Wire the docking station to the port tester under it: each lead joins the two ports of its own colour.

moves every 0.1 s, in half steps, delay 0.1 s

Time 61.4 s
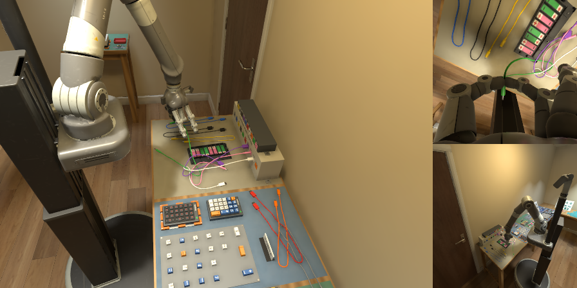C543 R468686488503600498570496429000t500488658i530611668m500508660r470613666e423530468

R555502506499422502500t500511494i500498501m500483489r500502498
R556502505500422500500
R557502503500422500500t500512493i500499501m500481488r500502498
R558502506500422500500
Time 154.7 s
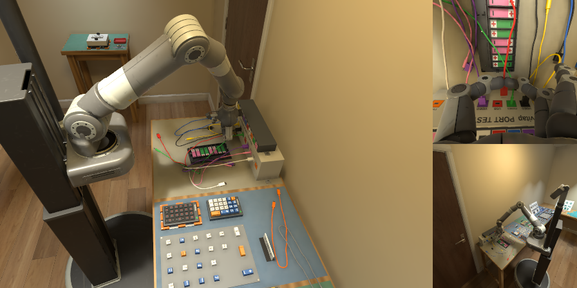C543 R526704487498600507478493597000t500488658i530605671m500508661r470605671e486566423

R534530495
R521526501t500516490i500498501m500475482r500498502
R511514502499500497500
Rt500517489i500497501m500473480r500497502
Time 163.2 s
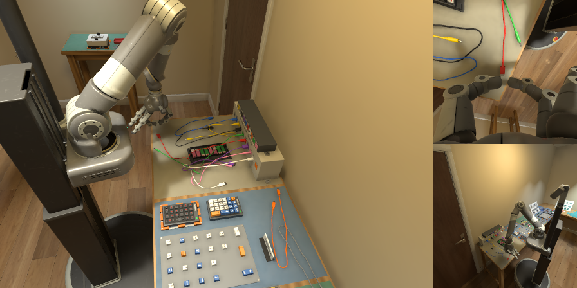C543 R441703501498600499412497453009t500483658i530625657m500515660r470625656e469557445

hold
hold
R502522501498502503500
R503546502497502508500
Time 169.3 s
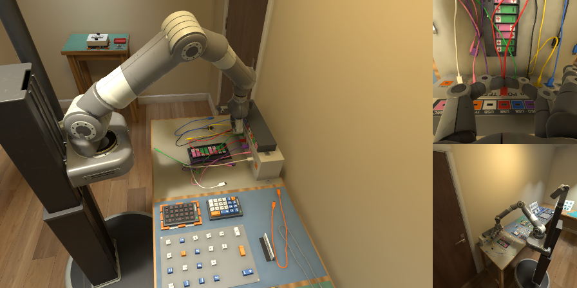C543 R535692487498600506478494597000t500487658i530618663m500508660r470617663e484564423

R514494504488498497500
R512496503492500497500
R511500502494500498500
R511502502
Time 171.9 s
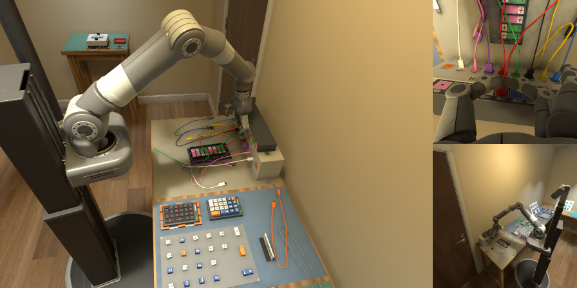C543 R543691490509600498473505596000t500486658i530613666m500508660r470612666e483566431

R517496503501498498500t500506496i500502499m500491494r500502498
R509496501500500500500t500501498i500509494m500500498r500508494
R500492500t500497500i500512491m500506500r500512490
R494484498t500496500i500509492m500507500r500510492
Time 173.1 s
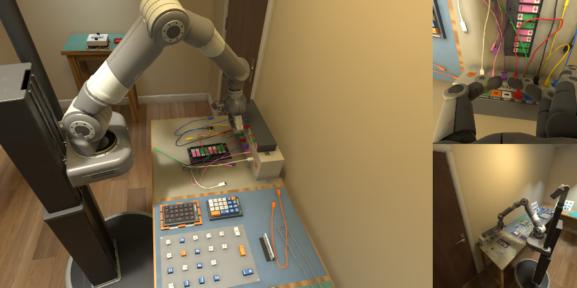C543 R534681471508600498472504596009t500483658i530618662m500515660r470624657e473552418

R533506395501498503500
R536506395501498503500
R540510395
R544514397498500503500
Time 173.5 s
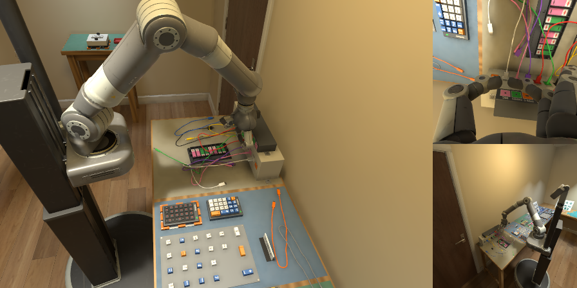C543 R543682445505600499470502595009t500483658i530619662m500515660r470624657e474552403

R544516400500500504500
R548518402501498503500
R549520401
R551522404500498500500
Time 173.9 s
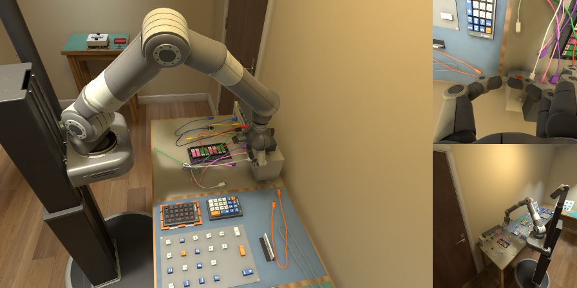C543 R552685426503600499470501595009t500483658i530619662m500515660r470624657e477557395

R552526407
R553528408499498502500e529550454
R556530412
R559532414500500500500
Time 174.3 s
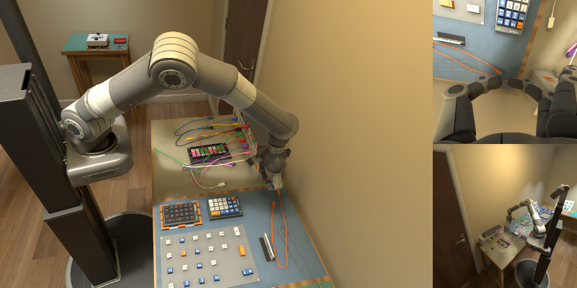C543 R564691405501600500468501595009t500483658i530619662m500515660r470624657e483566385

R557532420500498500500
R553532424499498502500
R541524443
R527516465
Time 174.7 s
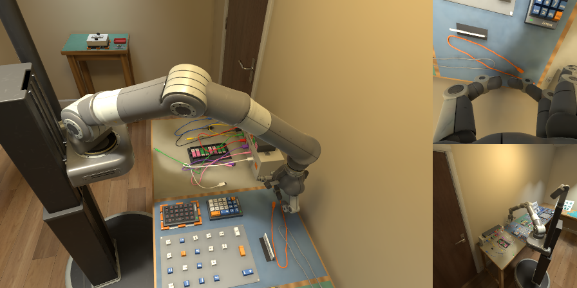C543 R576698387499600500467500594009t500483658i530619662m500515660r470624657e491581379

R512506484
hold
R500500500500500500500
hold
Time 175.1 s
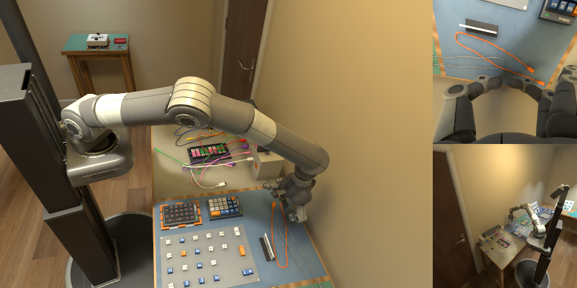C543 R580700382500600500467500594009t500483658i530619662m500515660r470624657e493585378

hold
hold
R502524501
R503552499
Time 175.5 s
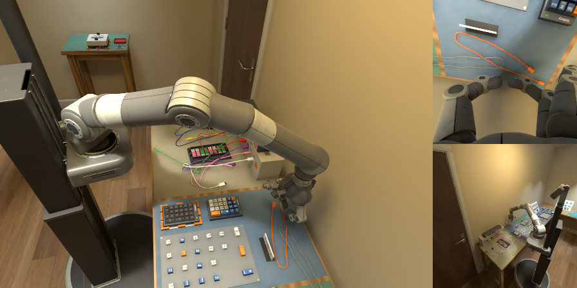C543 R580700382500600500467500594009t500483658i530619662m500515660r470624657e493586378

R503578499501500498500
R503586499
R501584498
R501574498
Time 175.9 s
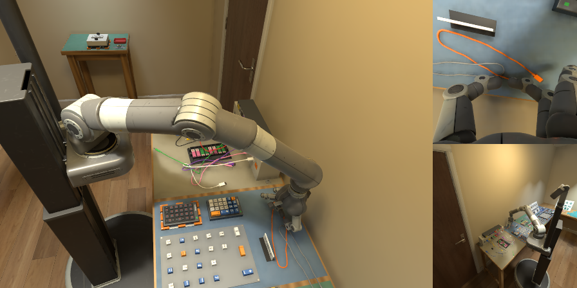C543 R581720381500600501467499594009t500483658i530619662m500515660r470624657e498598377

R500552500
R499530502
R500512500
hold
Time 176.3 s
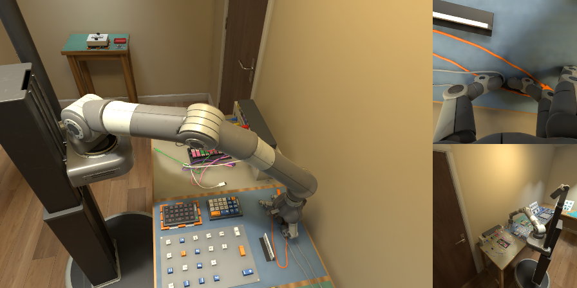C543 R581728381500600500467500594009t500483658i530619662m500515660r470624657e499603377

Ri500506494
R499502502498500499500i500507494
Ri500507493
hold
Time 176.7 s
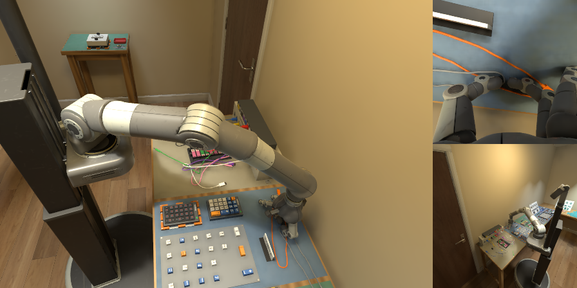C543 R581728381501600500467500594009t500483658i530622659m500515660r470624657e499603377

Rt500504500i500502498m500496500
hold
Rt500505500m500496500
Rt500504500m500496500
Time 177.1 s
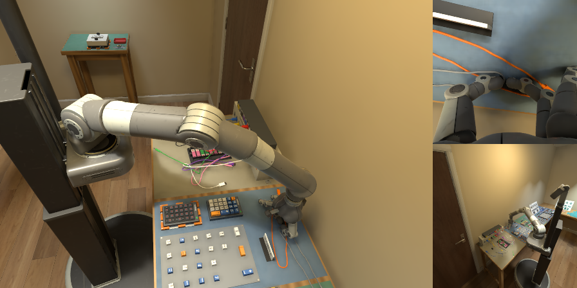C543 R581728381501600500467500594003t500485658i530622659m500512660r470624657e499603377

Rt500504500m500496500
Rt500504500i500502498m500496500
Rt500504500m500496500
Rt500504500m500495500
Rt500504500m500495500
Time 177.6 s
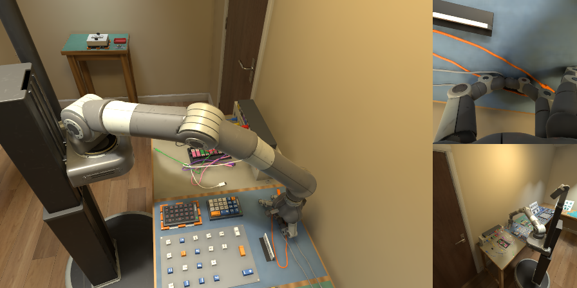C543 R581728381501600500467500594000t500489658i530622660m500509660r470624657e499603377

Rt500501499m500498499
Rt500509494i500501499m500486491r500497503
Rt500516488i500498502m500475481r500493506
Rt500521484i500494505m500467473r500493506
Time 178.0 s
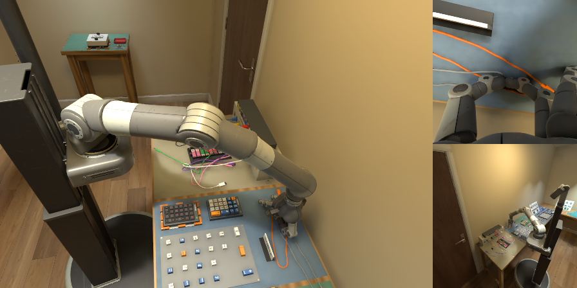C543 R581728382501600500467500594000t500490658i530621660m500509661r470623658e499603377

Ri500492506m500468474r500492506
Ri500490507r500492506
R499504497i500491507r500492506
Rr500492506
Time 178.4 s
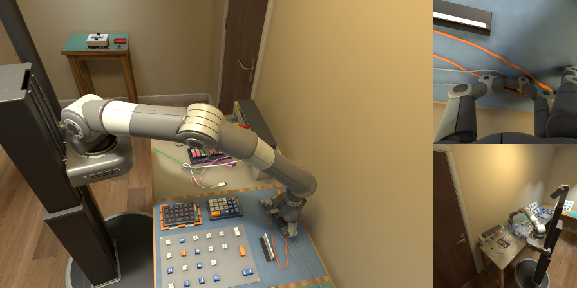C543 R581727382500600501467499594000t500490658i530617663m500508660r470617663e499603377

Ri500492506r500492506
Ri500491506
R500504496r500492505
R499496494r500492505
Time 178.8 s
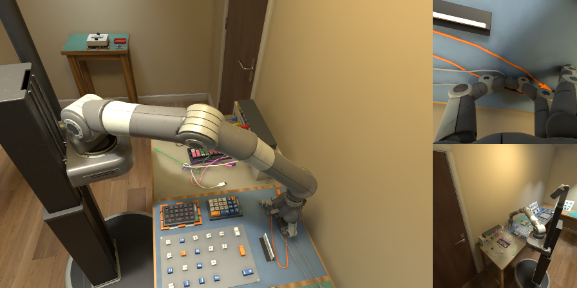C543 R581727382500600502467498594000t500490658i530615665m500508661r470615665e499603377

R500484493i500492505r500492505
R502466494i500492505r500492505
R501446498i500492505r500492505
R500424500i500492505r500492505
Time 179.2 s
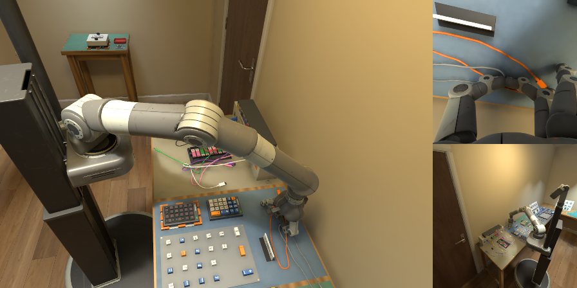C543 R581720381501600500467500594000t500490658i530605671m500508661r470605671e497598377

R499406497i500493504r500493504e479446496
R499398494i500496502r500496502
R499396494
R501396498i500499500r500499500
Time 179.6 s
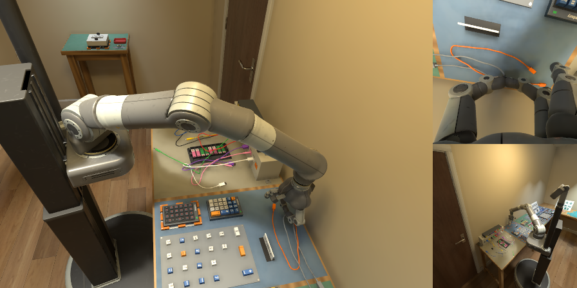C543 R581701380501600500467501594000t500490658i530599675m500508660r470598675e493588376

R499398497i500498500r500498500
R498398496i500498501r500498501
R498396496i500497501r500497501
R497398501
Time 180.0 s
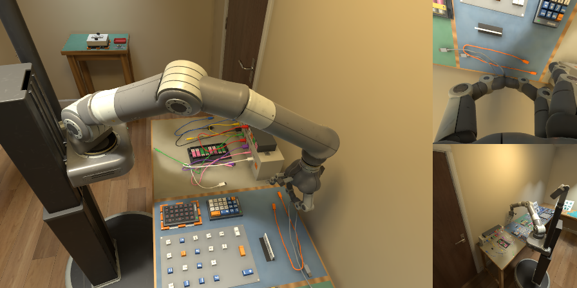C543 R581678379501600500467500594000t500490658i530597675m500508660r470596676e488576378

R496400502
R493402503
R493404503
R491406506
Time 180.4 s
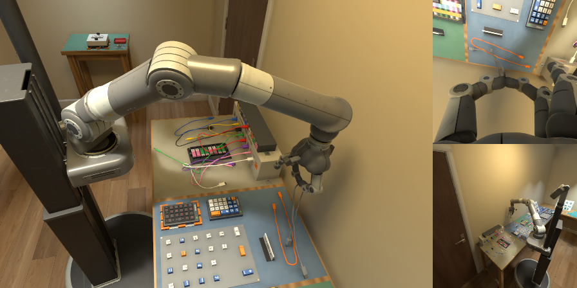C543 R580656380501600500467500594000t500490658i530594676m500508660r470594676e483567381

R491406506
R491410506
R492414505
R491418506
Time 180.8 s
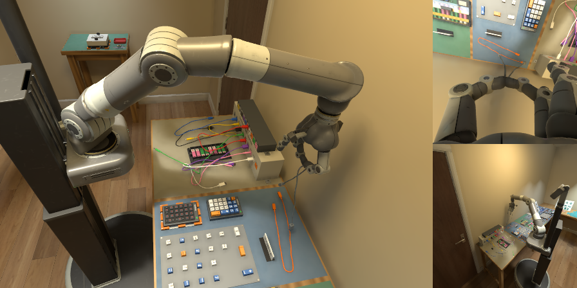C543 R578635381501600500467500594000t500490658i530594676m500508660r470594676e479561384

R492422505
R496438507
R498458506
R499480502
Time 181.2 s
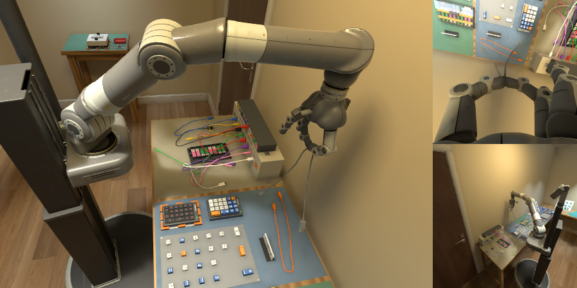C543 R576619382501600500467500594000t500490658i530594676m500508660r470594676e477559388

hold
hold
R500500500
hold
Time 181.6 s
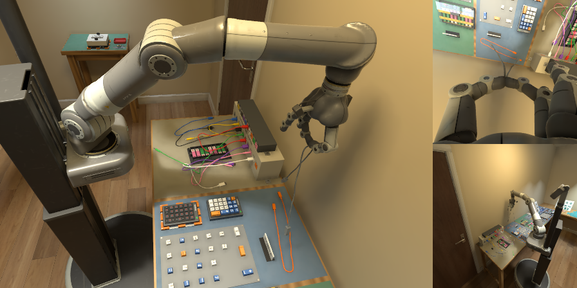C543 R576618382501600500467500594000t500490658i530594676m500508660r470594676e478559388

hold
hold
hold
hold
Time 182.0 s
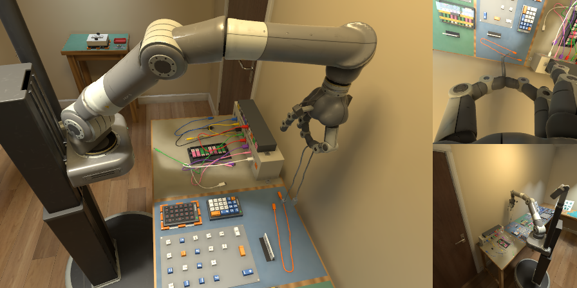C543 R576618382501600500467500594000t500490658i530594676m500508660r470594676e478559388

R498500499
hold
hold
hold
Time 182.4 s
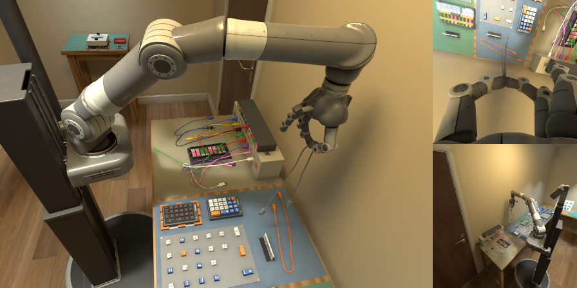C543 R576618382501600500467500594000t500490658i530594676m500508660r470594676e477559388

hold
hold
hold
hold
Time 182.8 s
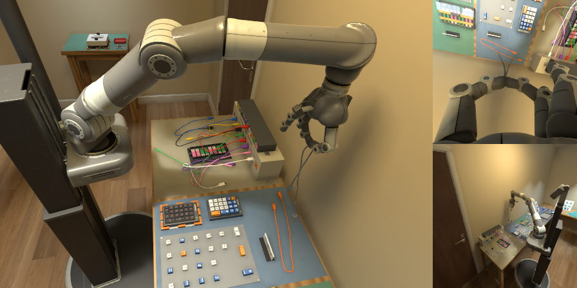C543 R576618382501600500467500594000t500490658i530594676m500508660r470594676e477559388

R500500500
hold
hold
hold
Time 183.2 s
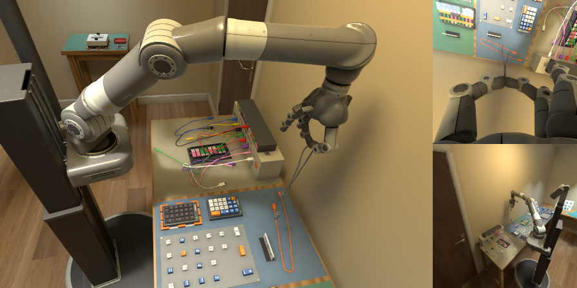C543 R576618382501600500467500594000t500490658i530594676m500508660r470594676e477559388

hold
hold
hold
hold
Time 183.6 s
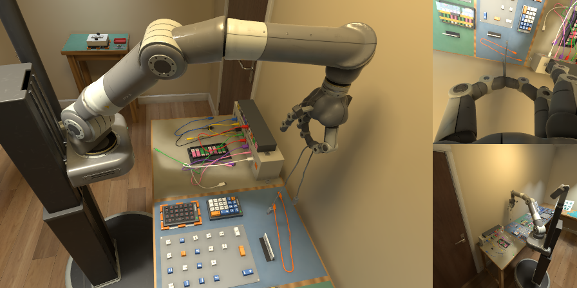C543 R576618382501600500467500594000t500490658i530594676m500508660r470594676e478559388

hold
hold
hold
hold
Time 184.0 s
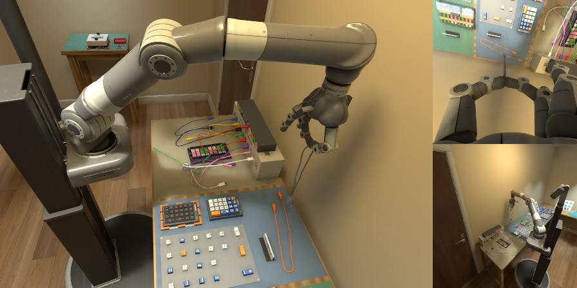C543 R576618382501600500467500594000t500490658i530594676m500508660r470594676e477559388

hold
hold
hold
hold
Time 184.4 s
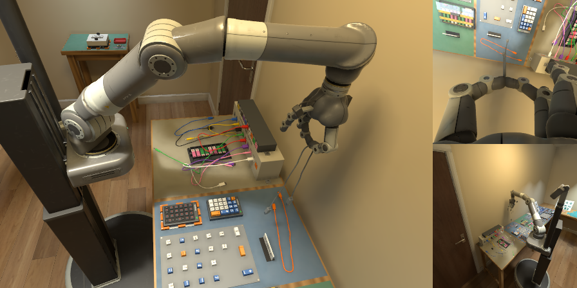C543 R576618382501600500467500594000t500490658i530594676m500508660r470594676e477559388

hold
hold
hold
hold
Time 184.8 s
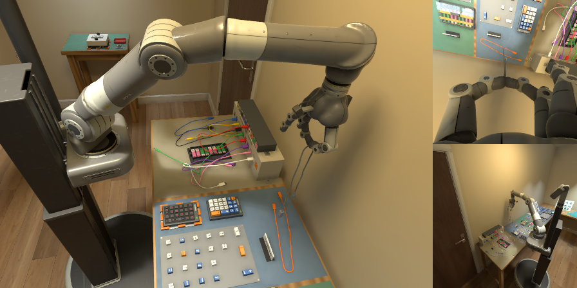C543 R576618382501600500467500594000t500490658i530594676m500508660r470594676e477559388

hold
hold
hold
hold
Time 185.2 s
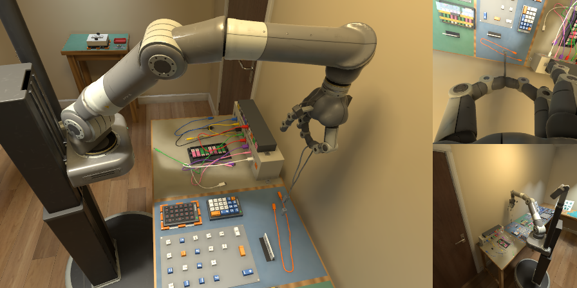C543 R576618382501600500467500594000t500490658i530594676m500508660r470594676e477559388

hold
hold
hold
hold
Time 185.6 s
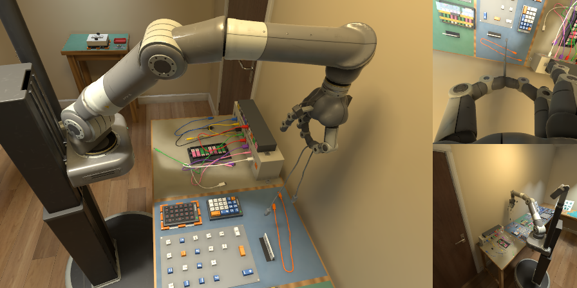C543 R576618382501600500467500594000t500490658i530594676m500508660r470594676e477559388

hold
hold
hold
hold
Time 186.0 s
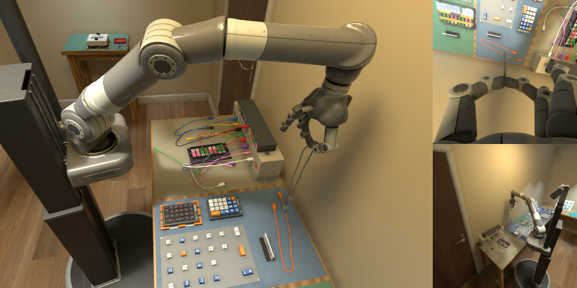C543 R576618382501600500467500594000t500490658i530594676m500508660r470594676e477559388

hold
hold
hold
hold
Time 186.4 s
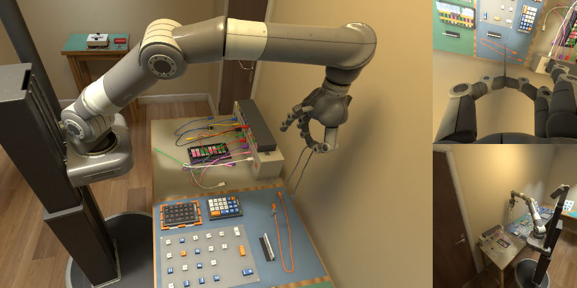C543 R576618382501600500467500594000t500490658i530594676m500508660r470594676e477559388

hold
hold
hold
hold
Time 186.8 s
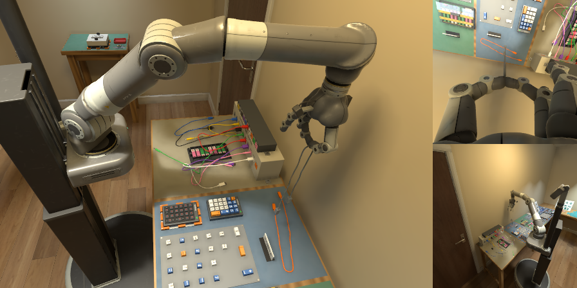C543 R576618382501600500467500594000t500490658i530594676m500508660r470594676e477559388

hold
hold
hold
hold
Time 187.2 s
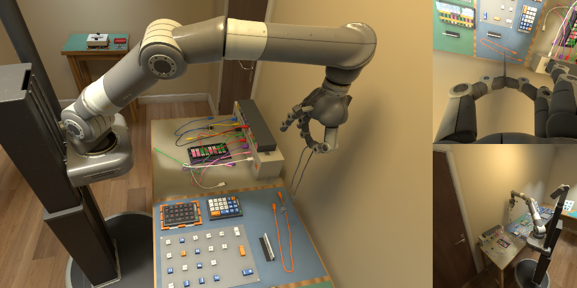C543 R576618382501600500467500594000t500490658i530594676m500508660r470594676e477559388

hold
hold
R497500505e497500493
R492500509e492494495
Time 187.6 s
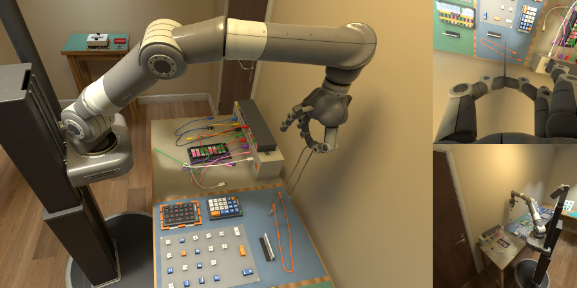C543 R576618382501600500467500594000t500490658i530594676m500508660r470594676e477559388

R486498515e486484500
R481498523
R475500532
R468500539
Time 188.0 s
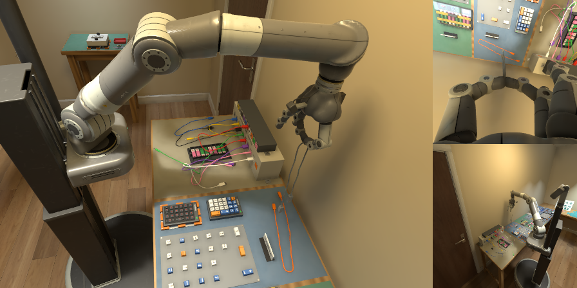C543 R573618386501600500467500594000t500490658i530594676m500508660r470594676e474556388

R461498546502500501500
R455498552
R448498560
R444498566502500501500
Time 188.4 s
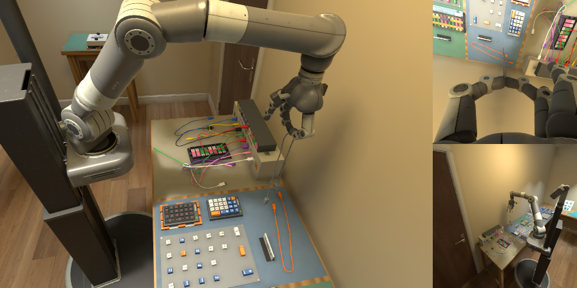C543 R563618397501600500467500594000t500490658i530594676m500508660r470594676e466548391

R440498573
R438500576
R434500579
R433498580502502501500
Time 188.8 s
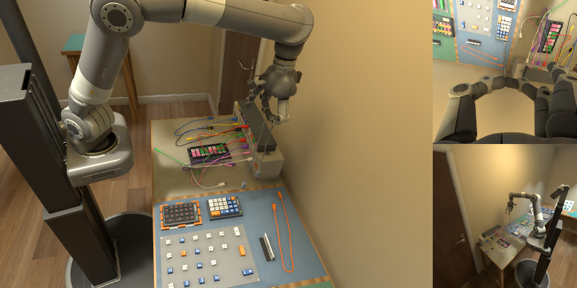C543 R549618413501600501467500594000t500490658i530594676m500508660r470594676e454540396

R433498580
R433498580
R435498580503500502500
R434500582
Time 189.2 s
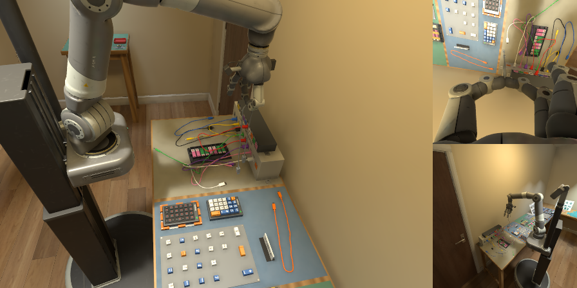C543 R534618431501600501468499595000t500490658i530594676m500508660r470594676e441534404

R434500579
R433498580
R432498582
R435500580502500501500
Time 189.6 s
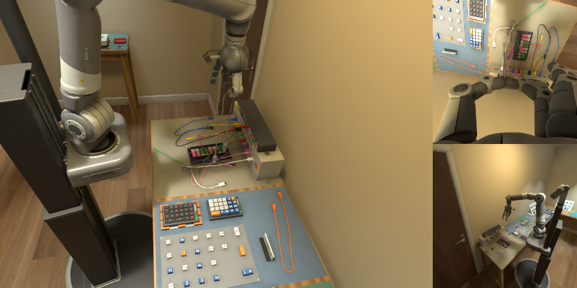C543 R519618449500600502468498595000t500490658i530594676m500508660r470594676e430531409

R435502580
R434502579502500504500
R433500580
R433500580
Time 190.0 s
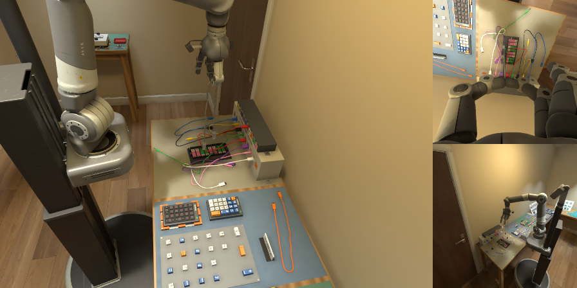C543 R504618467499600503468497595000t500490658i530594676m500508660r470594676e423530413

R433502580502500501500
R434502579
R435502580503502499500
R434502582
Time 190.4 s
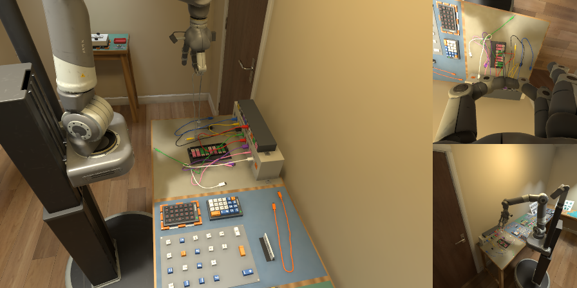C543 R488619485499600503469497595000t500490658i530594676m500508660r470594676e419529416

R433502580503500502500
R434502579
R435502580e535504508
R434502582e545508512
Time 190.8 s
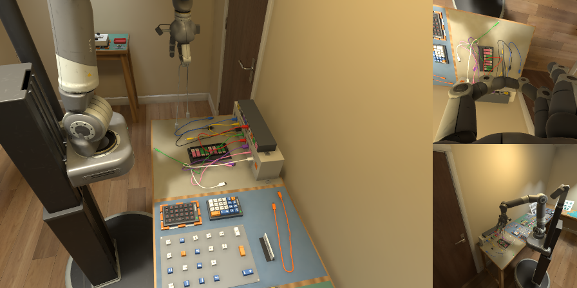C543 R473619502499600504469496595000t500490658i530594676m500508660r470594676e421530418

R435502580e546510517
R433502580503500502500
R435502577
R440502573
